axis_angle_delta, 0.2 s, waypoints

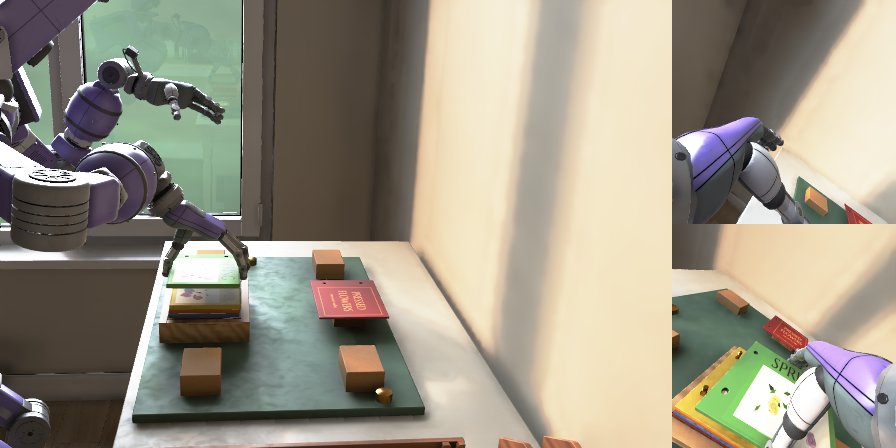R 447 -219 115, 3 0 -100, 98 -18 3, 96, tips 14 -20 119, 22 113 120, 4 112 121, -12 112 119. L 504 267 309, 39 -80 -45, -90 -44 0, 96, tips 15 12 123, 21 -106 124, 4 -106 125, -13 -107 122. Base. Camera 262 -1482 625, 30 90 -31, 95 -30 5

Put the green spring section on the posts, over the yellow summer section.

right position: 0.2 0.8 -0.3; rotation: 1.00 -0.09 0.00 0.9; thumb: -0.1 0.9 0.3; index: -0.1 -1.3 0.4; middle: 0.0 -0.4 0.1; ring: 0.0 -0.4 0.1
left position: 0.0 0.0 0.0
base: 0.0 0.0 0.0
